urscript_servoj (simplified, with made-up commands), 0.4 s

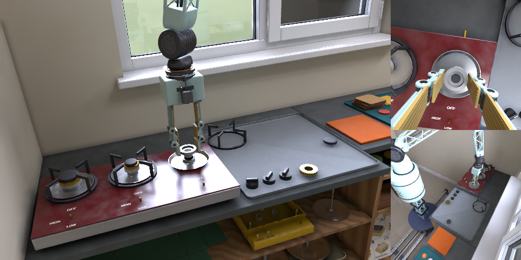R joints 49 58 109 0 13 41, 503 -553 881, 0 0 -100, -100 0 0, 56. Torso joints 333. Base. Camera 749 416 1409, -25 -87 -43, -95 31 -7
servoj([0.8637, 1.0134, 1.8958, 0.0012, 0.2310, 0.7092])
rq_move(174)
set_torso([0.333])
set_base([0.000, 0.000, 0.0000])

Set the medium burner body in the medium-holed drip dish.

servoj([0.8630, 1.0203, 1.8931, -0.0027, 0.2272, 0.7140])
rq_move(182)
set_base([0.000, 0.000, 0.0001])
